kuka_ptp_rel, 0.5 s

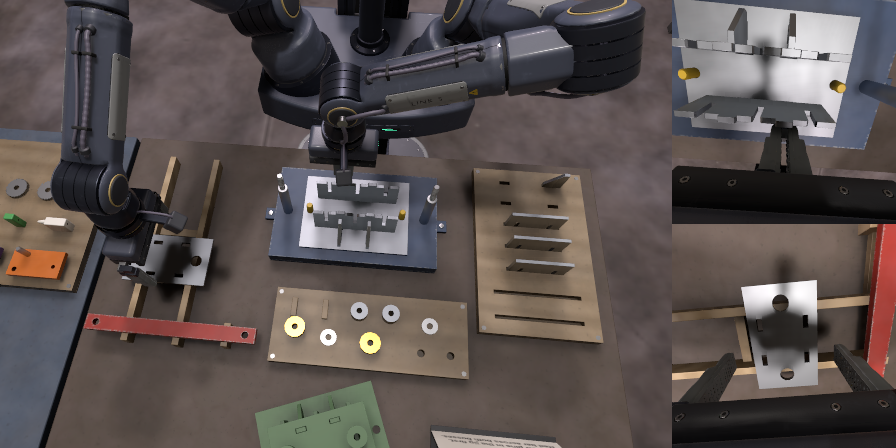R joints 7 34 -7 84 -18 59 -94, 517 -335 69, 0 0 -100, 100 0 0, 108. L joints 0 53 56 110 -59 72 87, 345 -26 68, 0 0 -100, 0 -100 0, 5. Torso joints 483. Base. Camera 765 11 801, -40 -5 -91, -10 100 -2

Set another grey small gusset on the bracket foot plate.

R: PTP_REL {A1 0.01, A2 0.03, A3 0.00, A4 -0.05, A5 0.01, A6 0.03, A7 -0.01}
L: PTP_REL {A1 -0.02, A2 1.34, A3 -1.86, A4 0.42, A5 -1.71, A6 -1.73, A7 0.30}
L: GRIP(16.1)
